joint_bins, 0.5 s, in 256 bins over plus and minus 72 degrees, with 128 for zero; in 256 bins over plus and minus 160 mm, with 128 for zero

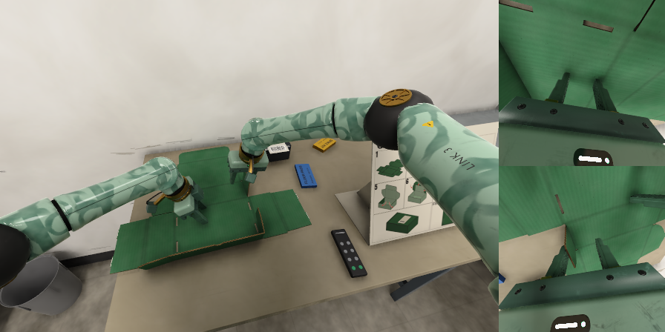R joints 98 18 -121 69 116 -55 62, 603 -105 72, 20 18 -96, -2 98 18, 50. L joints 74 17 -88 66 106 -73 -24, 540 33 17, 0 -34 -94, 100 -1 0, 45. Torso joints 346. Base. Camera 142 -19 568, 71 -17 -68, -24 -97 0

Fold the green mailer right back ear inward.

122 108 124 111 126 122 137 107 128 128 128 128 128 128 128 104 129 128 128 128
